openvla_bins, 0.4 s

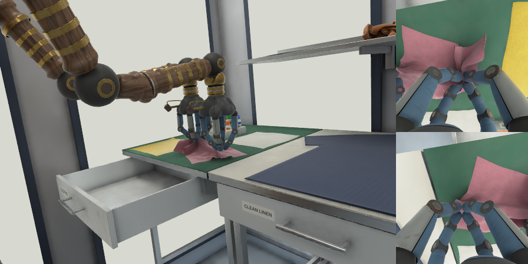R 82 47 1040, 11 98 17, 23 -19 95, 9, tips 0 -15 179, 14 0 179, 0 14 179, -14 0 179. L -5 29 1178, 12 98 15, -96 8 25, 7, tips 0 14 174, 12 1 173, -1 -12 173, -12 0 173. Base. Camera 1083, -11 -98 -17

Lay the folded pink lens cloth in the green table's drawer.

128 126 127 128 128 128 29 128 124 128 133 128 128 128 133 128 123 128 128 128 124 128 125 129 125 0 128 128 128 128 128 128 128 128 128 128 128 128 128 128 128
